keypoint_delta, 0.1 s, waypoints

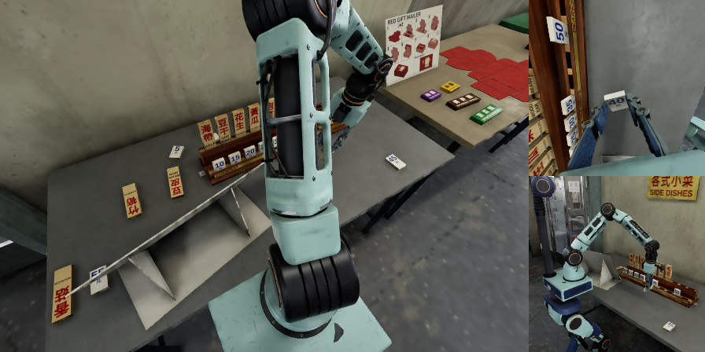R 217 545 557, -15 99 6, 74 15 -65, 40. Base. Camera 1460, 0 80 60, 100 0 0

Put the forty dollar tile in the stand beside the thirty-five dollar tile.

R485489536501494513510490583
